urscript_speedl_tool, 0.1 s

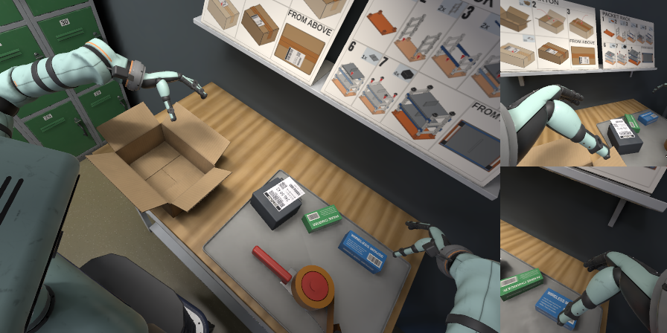R 445 581 218, -35 90 27, 64 2 77, 81, tips 13 -10 103, 18 89 104, 3 90 105. L -100 447 481, 64 64 -43, -63 12 -76, 81, tips 13 10 103, 18 -89 104, 3 -89 105. Base. Camera 793, 9 82 57, 99 -11 0

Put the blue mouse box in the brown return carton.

speedl(in_tool([-0.025, -0.002, 0.034, 0.03, -0.01, -0.08]), a=5) # right
rq_move(0) # right
set_thumb([0.000, 0.000, 0.000]) # right
set_index([0.000, 0.000, 0.000]) # right
set_middle([0.000, 0.000, 0.000]) # right
speedl(in_tool([0.002, 0.004, -0.001, 0.00, 0.00, 0.00]), a=5) # left
rq_move(0) # left
set_thumb([0.000, 0.000, 0.000]) # left
set_index([0.000, 0.000, 0.000]) # left
set_middle([0.000, 0.000, 0.000]) # left
set_base([0.000, 0.000, 0.00])
